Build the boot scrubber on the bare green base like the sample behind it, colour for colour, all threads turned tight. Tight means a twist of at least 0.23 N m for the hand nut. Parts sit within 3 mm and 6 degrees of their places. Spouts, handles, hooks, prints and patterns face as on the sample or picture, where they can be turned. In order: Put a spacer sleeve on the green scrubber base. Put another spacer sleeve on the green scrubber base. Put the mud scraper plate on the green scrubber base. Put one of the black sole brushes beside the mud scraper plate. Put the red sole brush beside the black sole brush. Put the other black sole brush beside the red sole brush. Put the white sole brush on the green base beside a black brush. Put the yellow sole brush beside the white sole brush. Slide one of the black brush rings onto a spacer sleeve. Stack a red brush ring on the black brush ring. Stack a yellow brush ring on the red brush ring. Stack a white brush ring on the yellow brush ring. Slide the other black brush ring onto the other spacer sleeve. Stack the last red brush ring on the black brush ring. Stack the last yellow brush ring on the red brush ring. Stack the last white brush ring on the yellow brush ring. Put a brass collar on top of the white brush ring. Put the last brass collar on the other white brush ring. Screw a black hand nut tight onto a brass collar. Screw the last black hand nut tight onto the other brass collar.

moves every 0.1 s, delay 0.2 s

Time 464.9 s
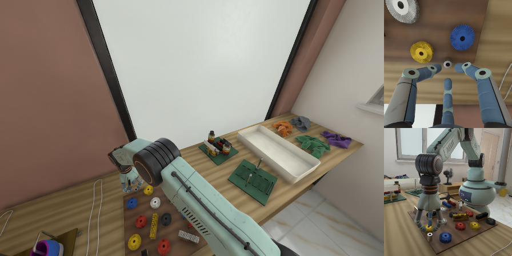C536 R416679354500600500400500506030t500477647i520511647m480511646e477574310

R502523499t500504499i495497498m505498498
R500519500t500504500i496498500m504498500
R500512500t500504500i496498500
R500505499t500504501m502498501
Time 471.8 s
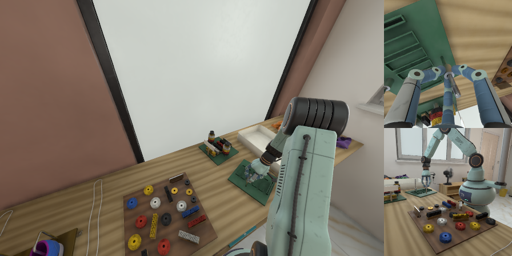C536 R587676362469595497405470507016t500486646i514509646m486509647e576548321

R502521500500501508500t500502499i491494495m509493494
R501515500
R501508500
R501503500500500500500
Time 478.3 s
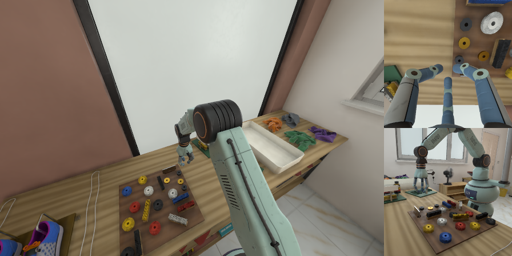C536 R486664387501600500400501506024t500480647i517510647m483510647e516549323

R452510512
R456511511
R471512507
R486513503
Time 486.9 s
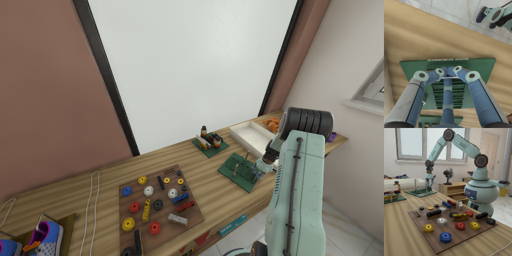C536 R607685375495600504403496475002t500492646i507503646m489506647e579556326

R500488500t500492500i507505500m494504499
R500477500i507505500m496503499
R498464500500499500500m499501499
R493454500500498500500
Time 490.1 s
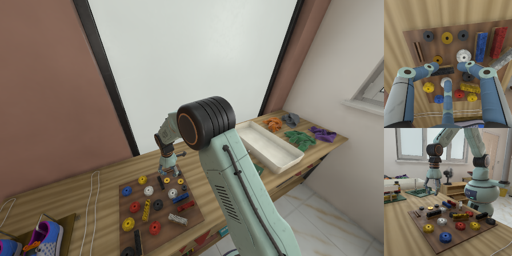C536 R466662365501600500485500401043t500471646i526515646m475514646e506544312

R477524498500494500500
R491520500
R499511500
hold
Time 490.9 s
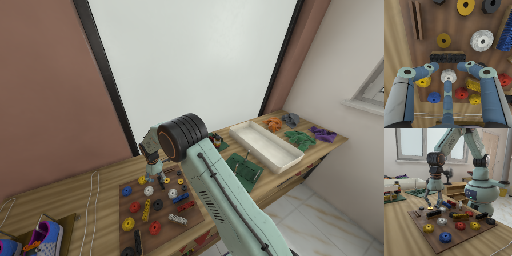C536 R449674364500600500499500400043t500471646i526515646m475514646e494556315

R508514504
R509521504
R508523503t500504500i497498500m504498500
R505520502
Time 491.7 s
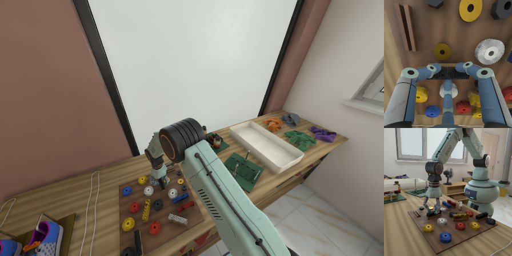C536 R453686365500600500498500400031t500477646i521512646m480512646e493562319

Rt500507498
Ri493498498
Rm510494496
Ri494501499m510493496
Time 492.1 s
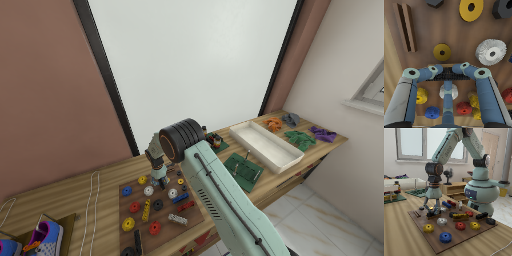C536 R453686365500600500498500400025t500480645i517508644m481511645e493563320

hold
R500498500
R503490500i494501498m510492495
R508480501500502500500
R523474503500506500500i494501498
R539473505500510500500
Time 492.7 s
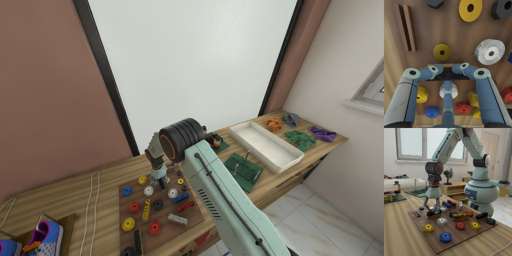C536 R453684365500600500498500400025t500480645i517508645m481511646e494561319

R548477506500512500500m510493495
R551481506500513500500
R552483506500513500500
R553484507500513500500i495502499m510492495
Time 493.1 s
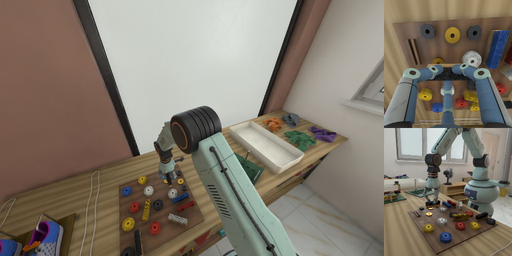C536 R468674367500600500485500401025t500480645i517508645m480511646e504550317

R553485507499513499500
R554485507499514499500t500505498i494498497m510495496
R553485506500513499500
R552485506500513499500
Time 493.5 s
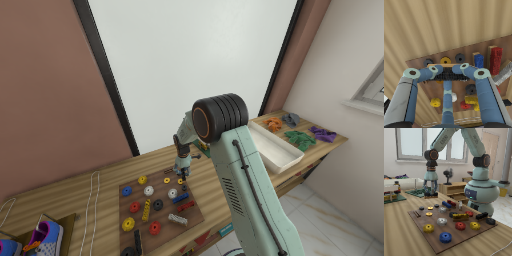C536 R491667370499600500466500406025t500480645i517509645m480511646e517542316

R553485506500513499500i494499498
R553486507500513499500m510494495
R553485507500513500500
R553485507500514500500
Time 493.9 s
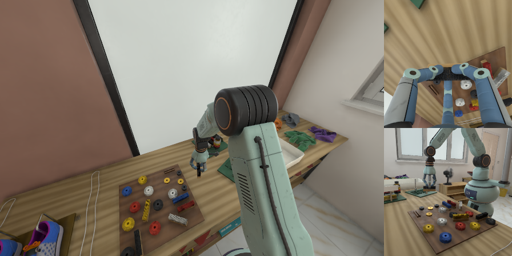C536 R515660373500600500447500415024t500481645i516507644m481511646e529536314

R552485506500513499500i494500498m510493496
R552486507499513499500
R552485507499513499500
R553485507500513499500m510493495
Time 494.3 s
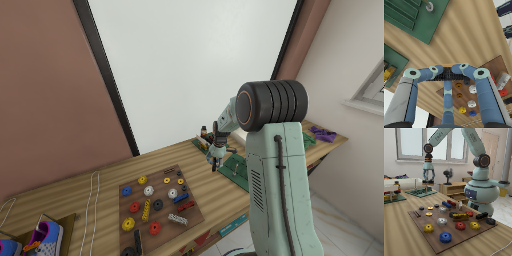C536 R538654375499600500431500427024t500481645i516507644m481511646e540533311

R553485507500514499500
R553486506500514499500
R553487506500513499500
R554490507500513500500
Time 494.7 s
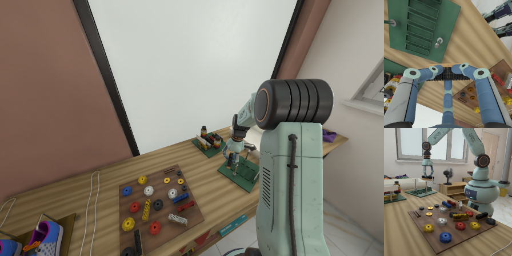C536 R561647378499600500418499443024t500481645i516507644m480511646e549532311

R553500507500513500500i493501498
R550512506500513499500
R541529505500511499500
R528542503500507499500
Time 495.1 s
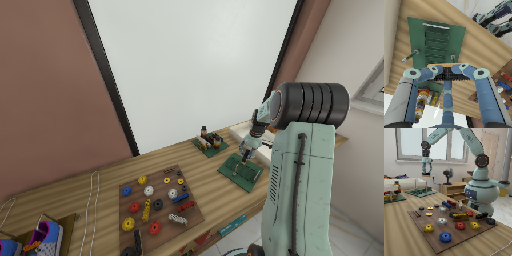C536 R584643381499600500408499460024t500481645i516507644m480511646e559535313

R516548502500504499500
R506547501
R501538500
R500526500
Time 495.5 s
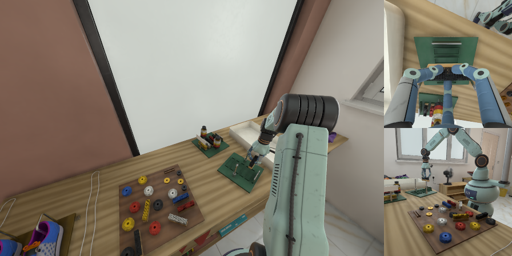C536 R598660383499600499404499472024t500481645i516508644m480511646e568545321

R500511500
hold
R499500500
hold
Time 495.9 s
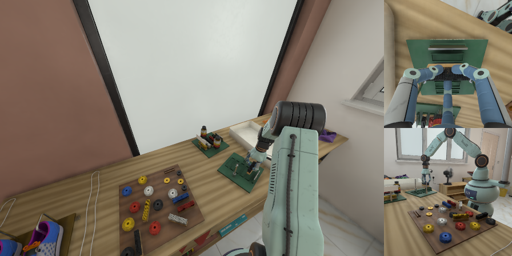C536 R599672383500600499404500472024t500481645i516508644m480511646e571551326

hold
hold
R501508499496500498500
R501516498493501496500
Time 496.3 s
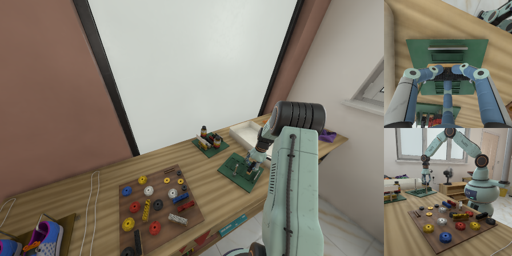C536 R599672383500600500404500472024t500481645i516508644m480511646e570551326

R501520499492501495500
R501518499494500496500
R501514499496500498500i494502498
R500509500
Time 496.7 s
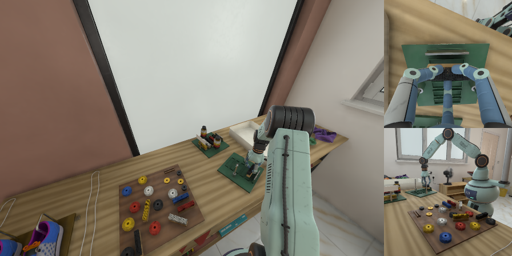C536 R599679382505599490404502473024t500481645i516508644m480511646e570556330

R500506502i495498497m511494495
R500504503501500500500
R501504500504500503500
R502505496508500505500i495500498
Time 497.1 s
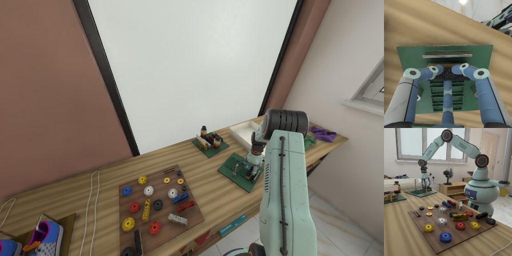C536 R599682382506599488404503473024t500481645i516508644m480511646e570560333

R502505496509500505500i495500499
R501504497507500504500
R501502498504500502500m510494495
hold
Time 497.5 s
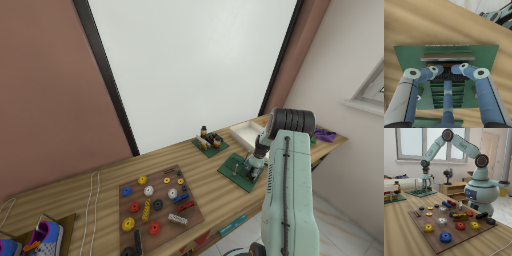C536 R600684382500600498404500473023t500481645i516507644m480511646e573559331

hold
R499500500t500503499i496500499m507495497
R499499501t500501500i499500500m503498499
Rt500499500i501501500m499501500
R500497501t500498500i502501500m498501500
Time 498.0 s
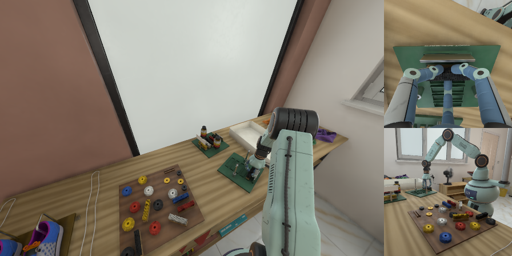C536 R600685381499600501404499473023t500481645i516507644m480511646e574558330

R500488500
R499476500
R497462499t500499500i501501500
R493452497t500497501i503503501
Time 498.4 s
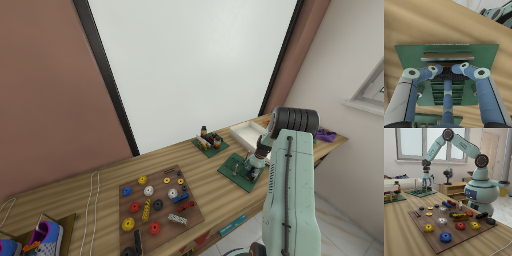C536 R600682381499600500404499473027t500479645i517508644m478513646e573556329

R484450493500501500500t500496501i504504502
R473456488500503500500t500493501i507505502m497502500
R461469483499504500500i506504502
R453483479499504500500i504503501
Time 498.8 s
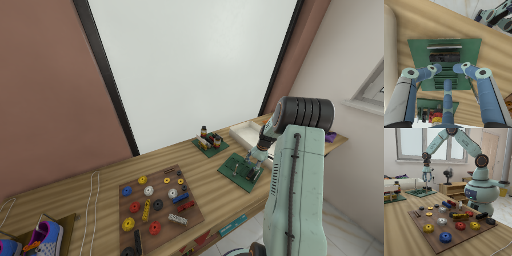C536 R596664380499600501404500474031t500477646i520510645m478512646e568544321

R450495478499504500500
R450503478499505500500m499501500
R449508477499505500500
R449509477500505501500
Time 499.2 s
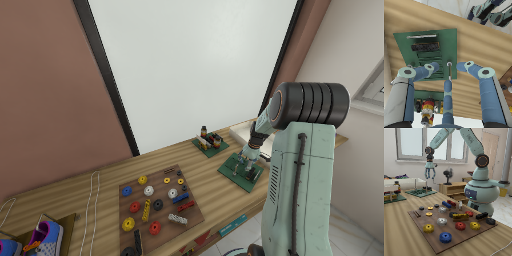C536 R577655372500600501402500479041t500471646i525514646m475514646e557533311

R450509478500505501500t500499500
R450509478499505500500
R449509477499504500500
R449508477500504501500
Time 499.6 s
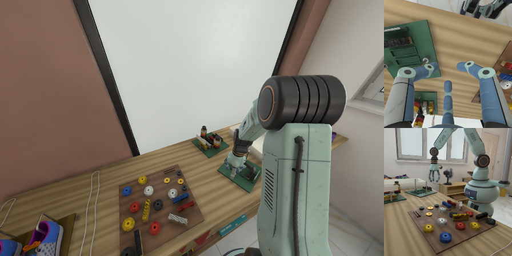C536 R555658362500600501401500487042t500471646i525514647m474515646e547529307

R450509477500505501500
R449509477500505501500
R450509479500505500500
R449509478499505500500
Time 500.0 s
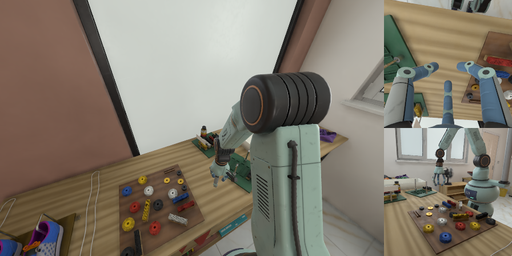C536 R532663352500600501400500494043t500470646i525514647m474515646e537528303

R449509478499504501500
R450510478500504501500
R452511479500505501500
R456512480500505501500
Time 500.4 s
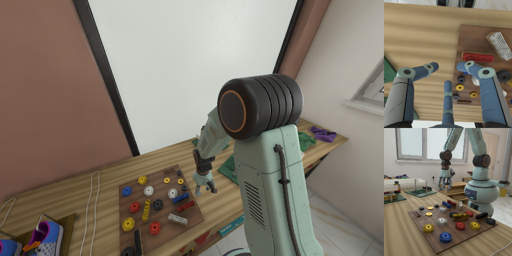C536 R510666342501600500400501501043t500470646i525514647m474515646e526529302

R469513487
R484513494
R494508498
hold
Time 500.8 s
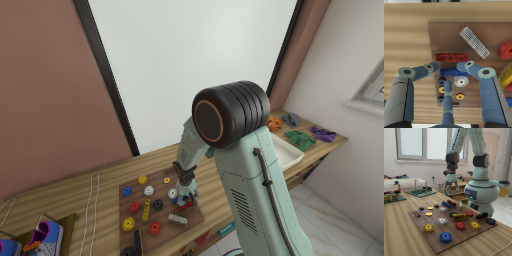C536 R492672334501600501400500508043t500470646i525514647m474515646e516532302

R500500500500501500500
hold
hold
R502507497
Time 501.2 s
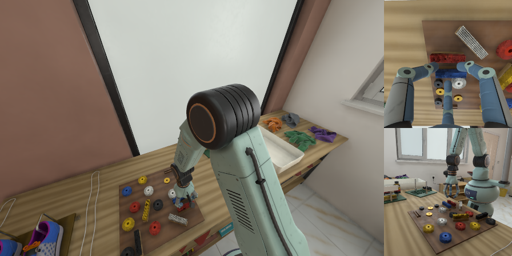C536 R491674333500600500400500508043t500470646i525514647m474515646e514533303

R504515493500501500500
R505521491500502500500
R504524492t500504500i496498500m504498500
R503522495
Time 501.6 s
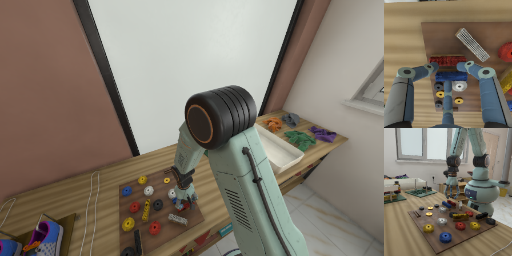C536 R491677332500600500400500509043t500470646i525514647m474515646e512535304

R501516498t500509500i491495500m508495500
R501509499t500501500i497498499m502498499
R500504500t500505498i493496497m507496497
Rt500507497i490495495m510494495
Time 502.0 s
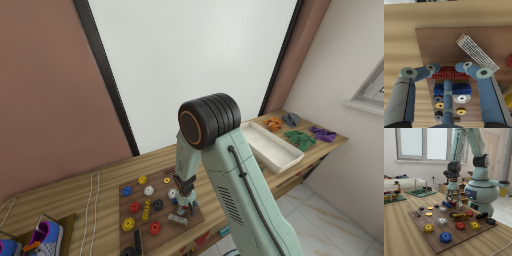C536 R493686329500600500401500510034t500475646i521512647m478513646e509541309

hold
hold
Rm511494496
hold
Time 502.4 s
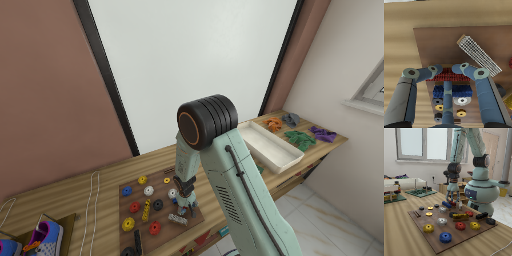C536 R493687329500600500401500510025t500480645i516507644m480511645e508541310

Ri493500498
R500498500
R501489501
R505479503
R515470509500499500500
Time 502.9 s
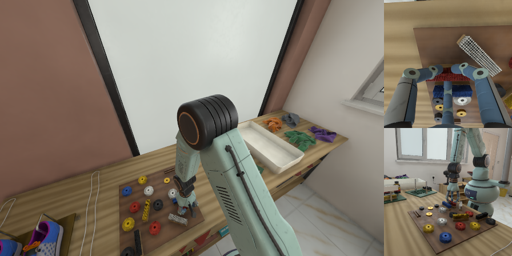C536 R493686329500600500401500510024t500480645i516507644m481511646e508541310

R526467516500497500500
R534470522499496500500i492501498m511493495
R540475525499496500500
R542479526500495500500
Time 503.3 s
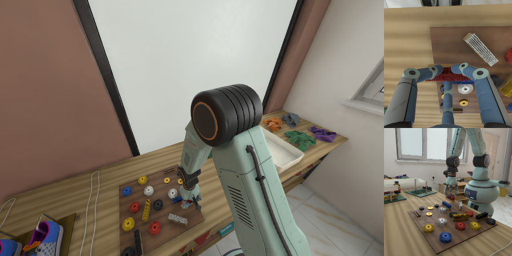C536 R499675333500600500400500508024t500480645i516507645m481511646e517533304

R544481527500495500500m511494495
R544483527500495499500i493498497m510495496
R544484528501495499500
R543484527501495499500
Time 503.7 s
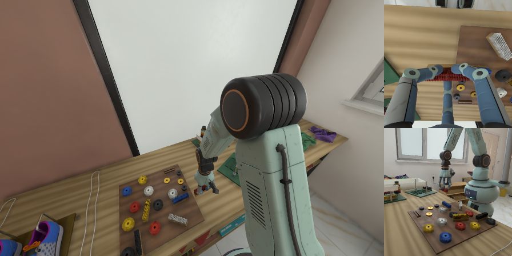C536 R517665344499600500400499501024t500480645i516507645m480511646e530528302

R544484527500495499500
R544484527500495499500
R544484527500495499500
R544484527500495500500
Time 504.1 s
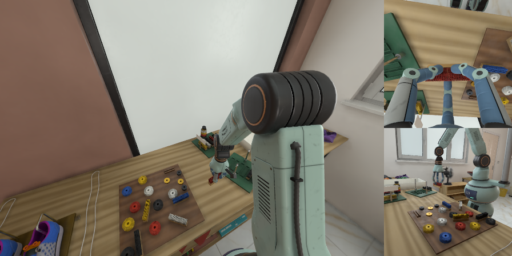C536 R537658356500600500400500493023t500480645i516506645m480511646e539527303

R544484528500495500500i493500497
R544484528500495499500
R544484527501495499500m510494495
R545485527501495499500
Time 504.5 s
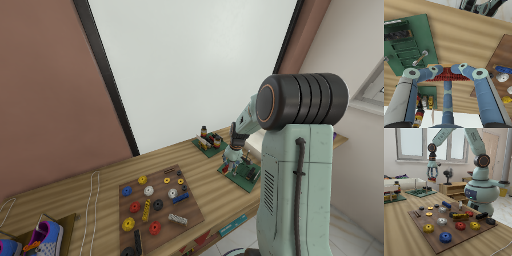C536 R556650368499600500401499486023t500480645i516506645m480511646e547529306

R545489528500495500500
R543500527500495500500
R541512525501495499500
R533528520501496499500i493501498
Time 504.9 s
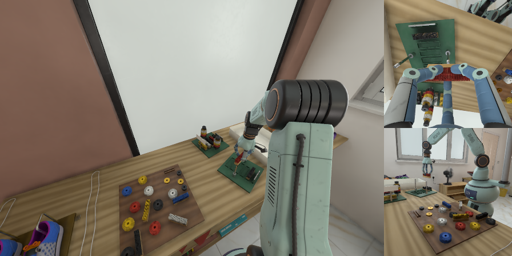C536 R576644380499600500402499478023t500480645i515506644m480511646e555533312

R524542515
R513548508500499500500
R505547503
R500538501501500499500
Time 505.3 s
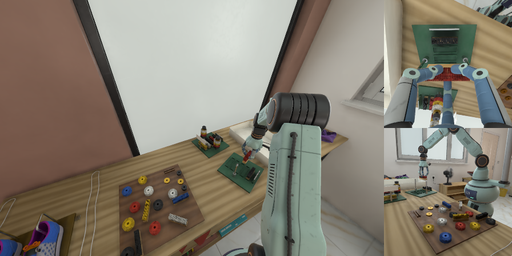C536 R590655389500600500404500473023t500480645i515507645m480511646e564545322

R499524500
R499512499
hold
hold
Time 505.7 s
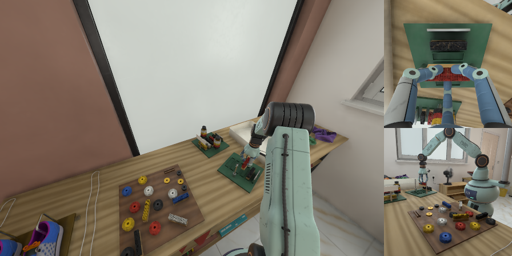C536 R592671390500600500404500472023t500480645i515507645m480511646e567553329

hold
hold
R501508499496500498500
R501516498492500496500
R501519498492500495500
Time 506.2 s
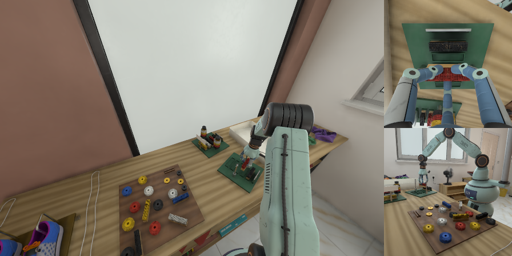C536 R592672390500600500404500472023t500480645i515507645m480511646e567553329

R501518498494500496500
R501514498
R500509500499500499500
R500506502
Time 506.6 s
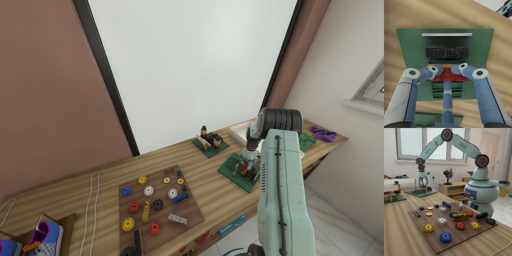C536 R592680388506599489404503472023t500480645i515507645m480511646e566560334

R500504504501500500500
R501504501504500503500
R502505496508500505500i494498497m511495496
R502505495509500505500
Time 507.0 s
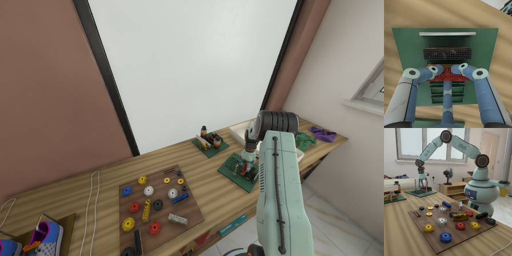C536 R592683389507599489404504472023t500480645i515507645m480511646e566563336

R502503496507500504500
R501502498504500502500
Ri494500498
hold
